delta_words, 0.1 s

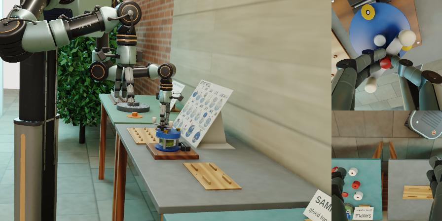R -106 169 1136, 3 100 0, -30 1 95, 126, tips 0 -75 146, 12 74 147, -12 74 147. L 16 368 1770, 0 100 0, -17 0 -99, 10, tips 0 15 144, 12 -9 146, -12 -15 145. Base. Camera 519, 1 18 98, 100 -7 0

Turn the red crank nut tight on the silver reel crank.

R right 0t500500500i500500500m500500500 L left 1 near 1 cw 10 close 10t500482492i500517492m500514495 B500500500
